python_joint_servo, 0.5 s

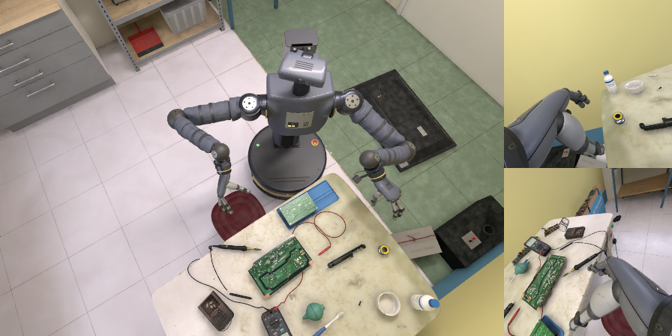R joints 76 85 -56 131 70 -66 123, 500 -285 913, 47 67 -57, 65 -70 -28, 96, tips 15 -12 123, 21 101 126, 4 106 125, -12 106 122, -29 105 102. L joints 63 48 -39 125 20 -112 76, 560 302 923, 48 9 -87, -66 -62 -42, 83, tips 15 2 125, 24 -96 125, 6 -96 126, -10 -40 66, -21 -39 59. Torso joints 454. Base. Camera 851 -197 2137, -38 -2 -93, 3 100 -4
right.servo_j([1.322, 1.483, -0.974, 2.294, 1.213, -1.152, 2.153])
right.gripper.move(0.096)
right.move_thumb(0.015, -0.012, 0.123)
right.move_index(0.021, 0.101, 0.126)
right.move_middle(0.004, 0.106, 0.125)
right.move_ring(-0.012, 0.106, 0.122)
right.move_little(-0.029, 0.105, 0.102)
left.servo_j([1.108, 0.842, -0.674, 2.182, 0.350, -1.953, 1.334])
left.gripper.move(0.083)
left.move_thumb(0.015, 0.002, 0.125)
left.move_index(0.024, -0.096, 0.125)
left.move_middle(0.006, -0.096, 0.126)
left.move_ring(-0.010, -0.040, 0.066)
left.move_little(-0.021, -0.039, 0.059)
torso.move(0.454)
base.move(0.000, 0.000, 0.000)

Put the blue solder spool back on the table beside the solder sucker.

finish()
